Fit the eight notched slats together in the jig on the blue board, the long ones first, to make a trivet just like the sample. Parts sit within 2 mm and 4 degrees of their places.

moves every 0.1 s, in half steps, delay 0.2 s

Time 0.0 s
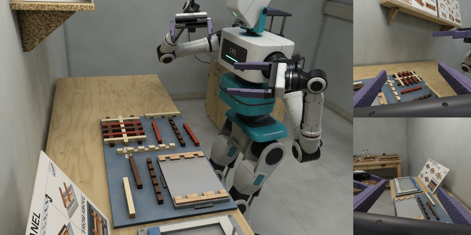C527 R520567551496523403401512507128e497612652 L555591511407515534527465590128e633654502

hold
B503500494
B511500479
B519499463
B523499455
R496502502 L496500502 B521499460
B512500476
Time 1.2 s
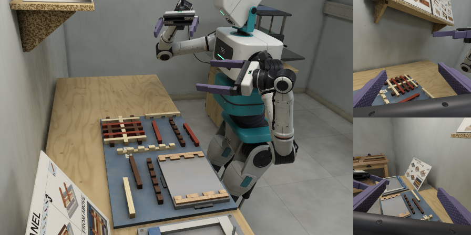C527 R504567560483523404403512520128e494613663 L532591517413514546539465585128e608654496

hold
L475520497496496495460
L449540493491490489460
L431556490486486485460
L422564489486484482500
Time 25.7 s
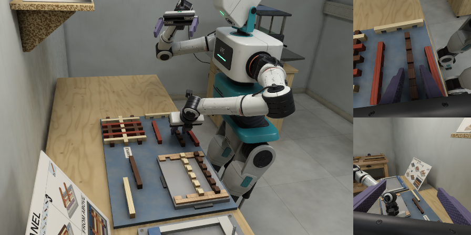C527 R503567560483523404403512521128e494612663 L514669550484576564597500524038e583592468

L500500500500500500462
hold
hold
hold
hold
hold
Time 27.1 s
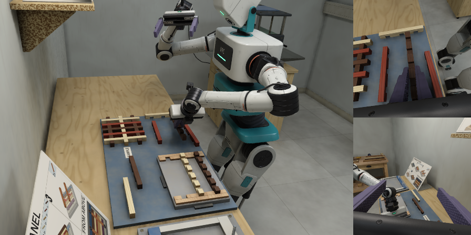C527 R504567560483523404403513520128e494612663 L514659548484576563597500524015e587589467

L497498397
L496502396
L496502396
L497502397498498499500
L497502397
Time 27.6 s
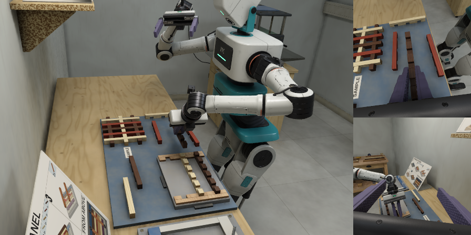C527 R503567560483523404403513520128e494612663 L514654522484575564597500524015e598591467

L497502397
L496502396e477492501
L496502396e466486503
L496502396e460494501
L496504399e453500503
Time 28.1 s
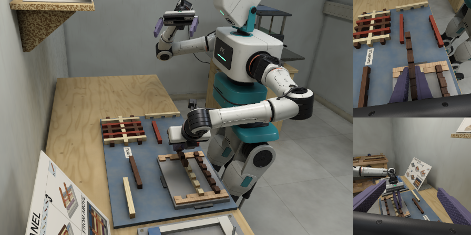C527 R504567560483523404403512521128e495612663 L513654493484575564597500525015e596591467

L497518419e449500506
L496532443
L498534469
L498530489
L500518497
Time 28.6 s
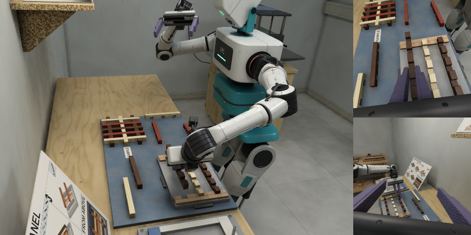C527 R503567560483523404403512521128e494612663 L512657469484575564597500525015e584591468

L500506500
hold
hold
hold
L500504500
L500508503
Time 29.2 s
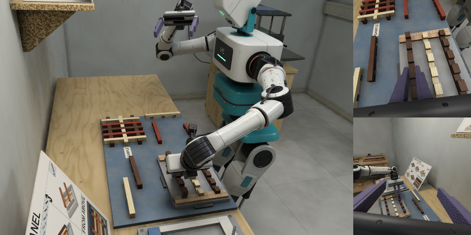C527 R504567560483523404403512520128e494612663 L512661468484576563597500525015e582592468

L500510503
L500510500
L500510500
L500512500
L500514500
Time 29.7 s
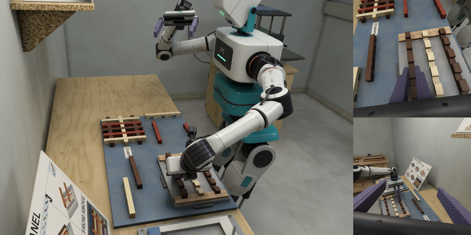C527 R504567560483523404403512520128e494612663 L512664468484576563597500525015e582593468

L500510500
L500506500
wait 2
L500502500500500500513
L500500500
hold
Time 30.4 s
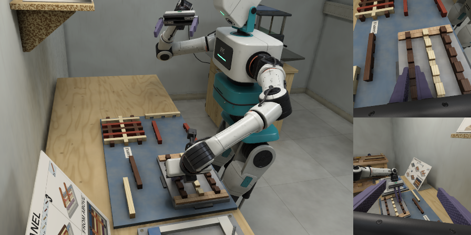C527 R504567560483523404403512520128e494612663 L512665468484576563597500525015e581594468

L500498500
hold
hold
hold
hold
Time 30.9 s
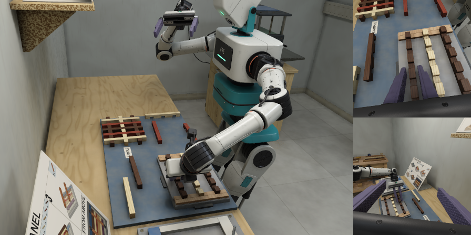C527 R503567560483523404403513521128e494612663 L512665468484576563597500525028e581594468

L502474504
L503450512500500500510
L511458543
L520480576
L524492591501498498500
L526496595
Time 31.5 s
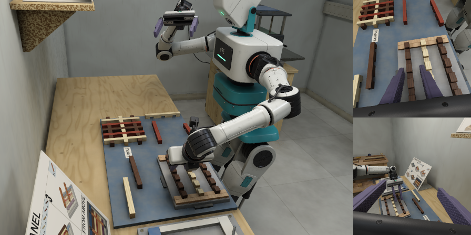C527 R503567560483523404403513520128e494612663 L514658475484576563597500525038e588591467

L526498595
L526500595502500501500
L524500593
L524500593
L526500595
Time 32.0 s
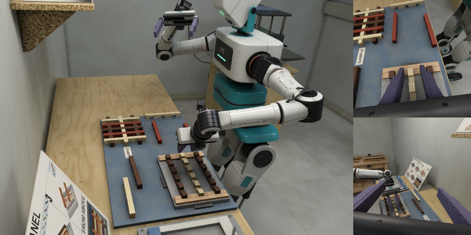C527 R504567560483523404403513520128e494612663 L521657501483576563596500526038e605594467

L526500595501498498500
L524500593
L525500592502500501500
L523502585502500501500
L518504572
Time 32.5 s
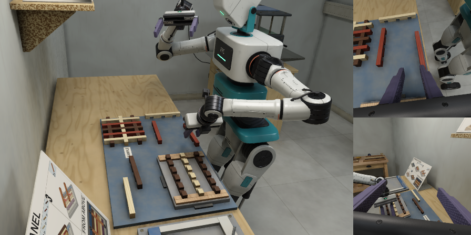C527 R504567560483523404403513520128e494612663 L527657527483576563596500527038e611595468

L512512545
L507516522
L503512510
hold
hold
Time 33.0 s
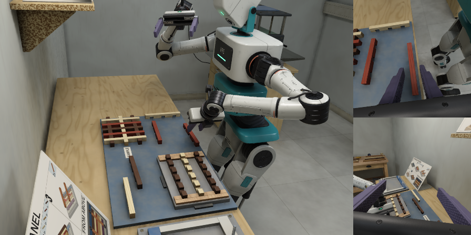C527 R503567560483523404403512521128e494612663 L531659541482576563596500527038e610595468

hold
L499514502
L495528507
L496534509
L497534508
L498528506
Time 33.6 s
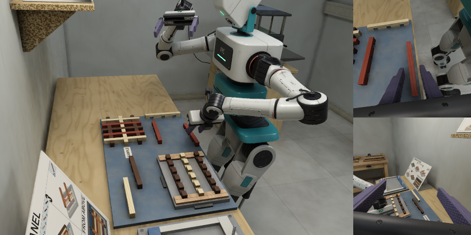C527 R504567560483523404403512521128e494612663 L531663542482576563596500527038e609595467

L499518504
L500510503500498500500
hold
hold
L500498500500500500462
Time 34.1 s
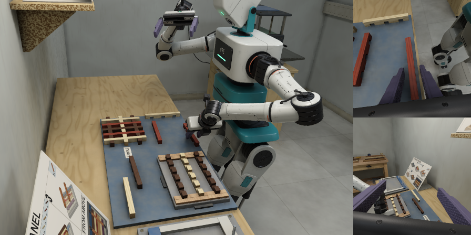C527 R503567560483523404403512521128e494612663 L530669544482575563596500528038e605596467

hold
hold
hold
hold
hold
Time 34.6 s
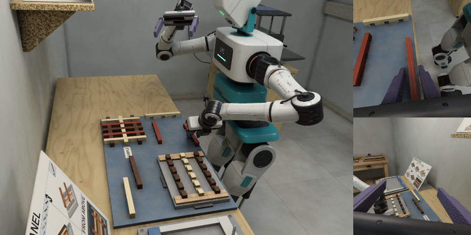C527 R503567560483523404403512521128e494612663 L530669544482575563596500528022e605596467

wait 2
L500470500
L501440496500498500500
L499434477500488500500
L499442460500476500500
L497464446502468501500
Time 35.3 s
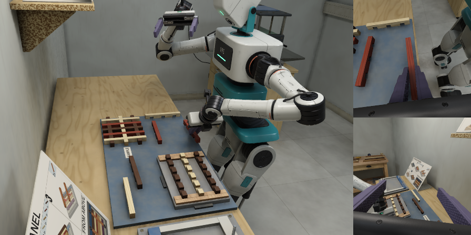C527 R503567560483523404403513520128e494612663 L530663543481576563596500529015e608595467

L497486442502466501500
L497498439500464500500e563516525
L498500437498462499500
L498500437500464500500
L499502436500464500500
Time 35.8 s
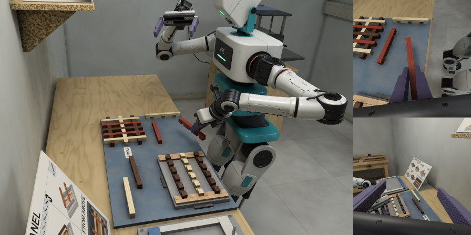C527 R503567560483523404403513520128e494612663 L530654529463575555583500556015e627597473

L499500436500464500500
L499500436500464500500
L499500436500462500500
L501500437500462500500e534502524
L502500435498464499500e525506520
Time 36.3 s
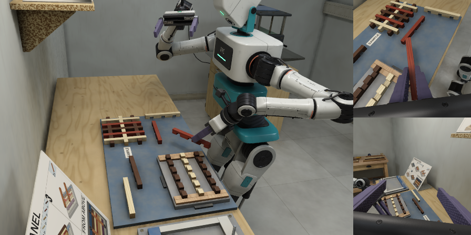C527 R504567560483523404403513520128e494612663 L530654511447575539559500581015e640599480

L500500434498464499500e520504517
L500500434500464500500
L502500435500464500500
L505500435500462500500
L503500434499462502500
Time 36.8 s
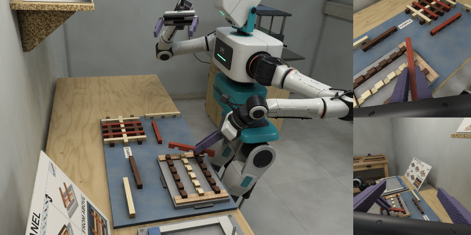C527 R503567560483523404403513520128e494612663 L530654493437576518527500596015e647599486

L503500434499464502500e505502506
L504500436500464500500e503504502
L506502440500466500500e496502499
L504506446498470499500e498500496
L504518463498480499500
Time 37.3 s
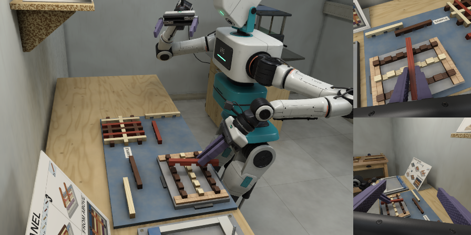C527 R503567560483523404403512521128e494612663 L531654474434575495491500600015e650598488

L503524482500488500500
L500516493
hold
hold
hold
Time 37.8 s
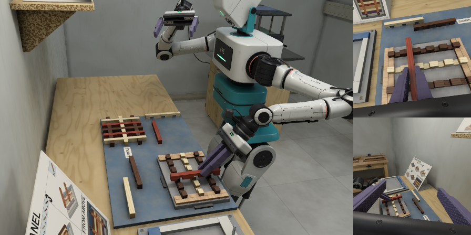C527 R503567560483523404403513521128e494612663 L532658466436575483474500597015e649598487

L502502501
L500506500
L500508500
L500510500
L500510500
L500508500
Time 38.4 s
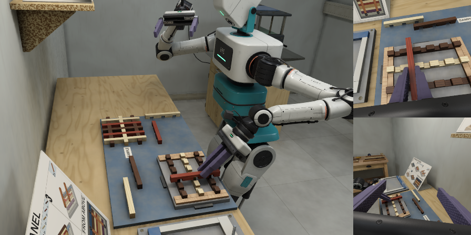C527 R503567560483523404403512520128e494612663 L532660466437576483475500597015e648598487

L500510500
L500510500
L500510500
L500510500
L500510500
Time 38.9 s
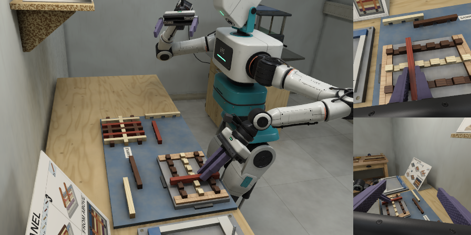C527 R503567560483523404403512521128e494612663 L532662466437576483475500597015e648598486

L500510500
L500508500
L500508500
L500508500
hold
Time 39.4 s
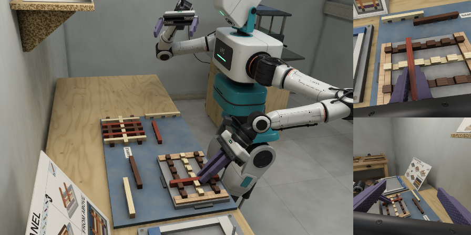C527 R503567560483523404403512521128e494612663 L532665466437576483475500597015e648598486

hold
L502502501501500498513
L502500501
hold
hold
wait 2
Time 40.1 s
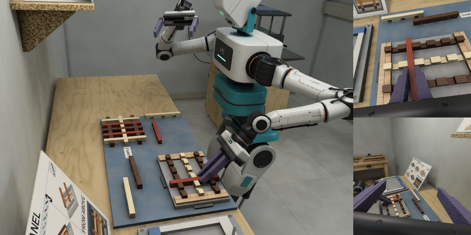C527 R503567560483523404403513521128e494612663 L532665466437576483474500597015e647598486

hold
hold
L494470505e502504501
L486446517500500500510e498508499
L464458543
L441484569
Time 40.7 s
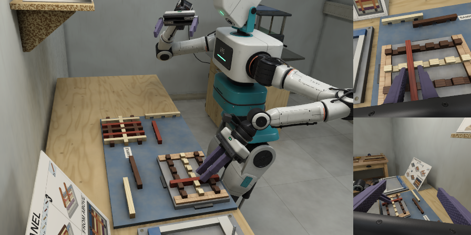C527 R504567560483523404403512520128e494612663 L531661467437576484475500597028e647598486

L430496578
L430498580
L434498586
L439498589
L446498592
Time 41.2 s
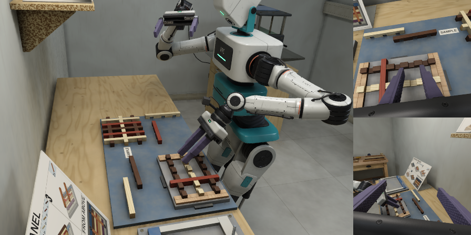C527 R504567560483523404403512521128e494612663 L514657486437576483474500597038e630598474

L454500595
L461500600
Re500498500 L467498602e355478507
L473498603e356478523
L477498604e356484540
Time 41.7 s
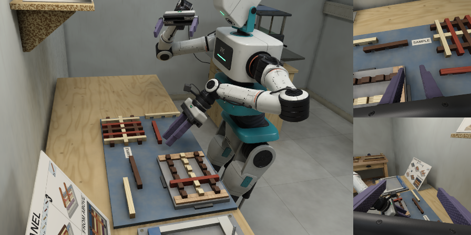C527 R503567560483523404403512521128e494612663 L501657513437576483474500597038e595593467

L483500606500498500500e356496557
L485500607e364498570
L488500607e377500582
L490498606e390500591
L492500607e404510596
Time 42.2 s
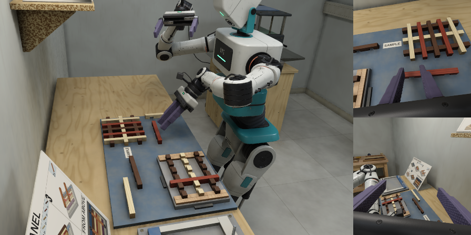C527 R503567560483523404403513521128e494613663 L495656542437576482473500596038e555590479

L492498607e418512601
L494500609e429506606
L492500607
L492500600e456494599
L494504587e470482594
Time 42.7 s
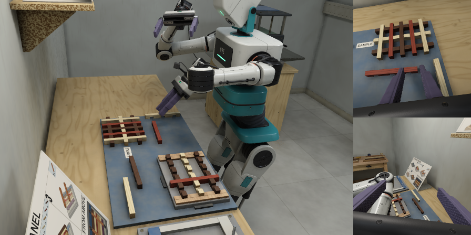C527 R503567560483523404403513521128e494612663 L493656572437576482473500596038e528591507

L495510558e483490562
L498516530
L499514512
hold
hold
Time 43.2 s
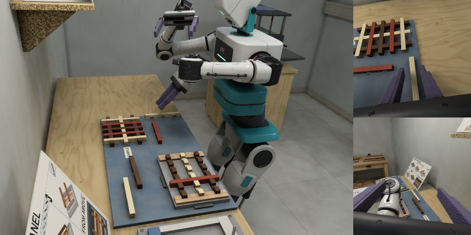C527 R504567560483523404403512521128e494612663 L492658589437576482473501596038e521591528

hold
L497514498
L492528497
L491534496
L491534496
L492526497
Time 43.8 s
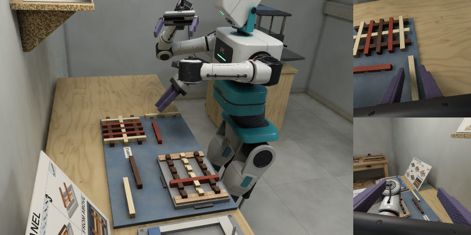C527 R504567560483523404403512521128e494612663 L491662588437576482473500596038e521593528

L496518499
L497510500
hold
hold
L501500498500500500462
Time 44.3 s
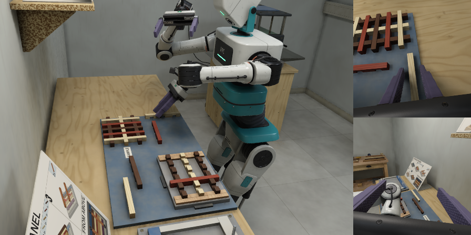C527 R503567560483523404403512521128e494612663 L489668588437576482473500596038e521596528

hold
L500500500
hold
hold
hold
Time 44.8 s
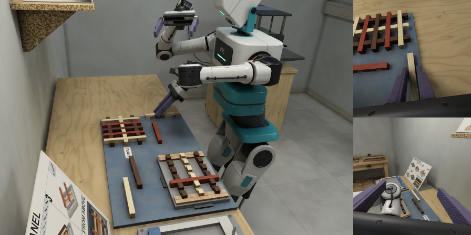C527 R503567560483523404403512521128e494612663 L489668588437576482473500596016e521596528

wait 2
L500468500
L501436496
L498430469
L491442437e522456427
L488466413e535466407
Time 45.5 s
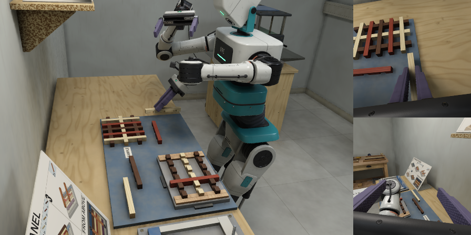C527 R503567560483523404403513520128e494612663 L489659587437576483474500596015e521593527

L488488400e546482398
L487500395e556492397
L488500393e567494400
L492500394e576496404
L498500393e586498411
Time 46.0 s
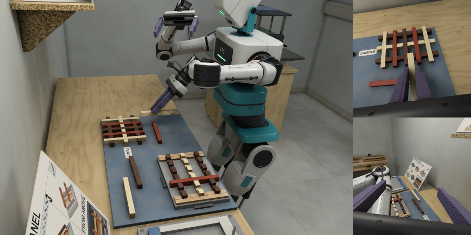C527 R503567560483523404403513520128e494612663 L486653561437576483474500596015e532585502

L505500393e596502414
L514500394e603506424
L523500396e615508432
L533502398e621512444
L544500404e633516452
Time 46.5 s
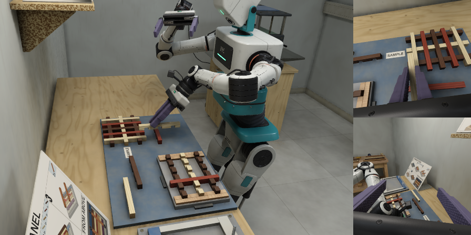C527 R503567560483523404403512520128e495612664 L487653531437576483474500597015e558586478

L554498408e640522465
L560500413e644530480
L560500415
L559504421
L552510431
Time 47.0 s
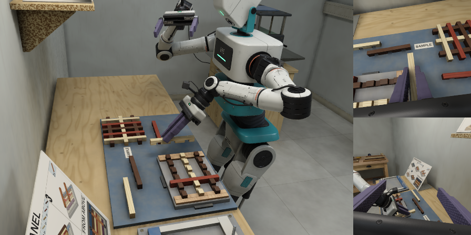C527 R503567560483523404403513520128e494612663 L502653505437576483474500597015e596591467

L531520456
L514526480498500499500
hold
L501504498500500500500
hold
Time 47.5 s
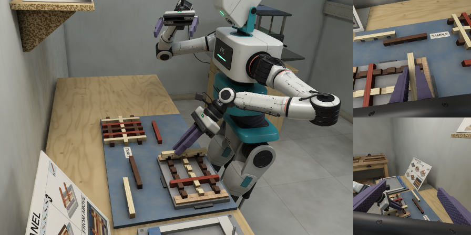C527 R503567560483523404403513520128e494612663 L511657493437576483474501597015e620597470

hold
hold
L500504500
L500508500
L500510500
L500510500
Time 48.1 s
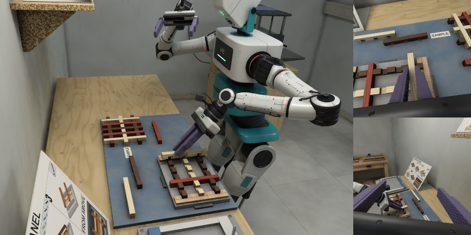C527 R503567560483523404403512521128e494612663 L511658492437576483474500597015e620597470

L499510502
L499510502
L500510500
L500510500
L500510500
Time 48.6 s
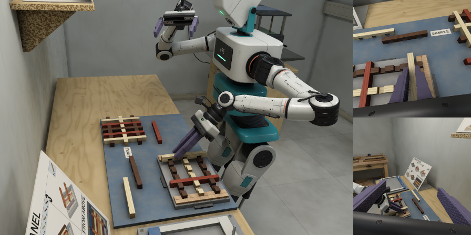C527 R503567560483523404403512521128e494612663 L511661493437576483474500597015e619597470

L500510500
L500510500
L500508500
L500508500
L500510500
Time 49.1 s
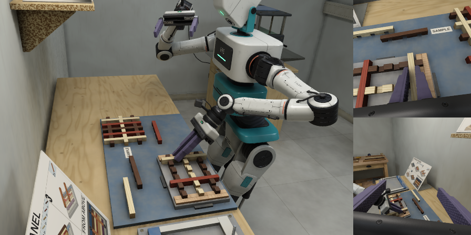C527 R503567560483523404403512521128e494612663 L511664493437576483474500597015e618597470

hold
L501508498
hold
L501508498501500498500
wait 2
L501504498501500498513
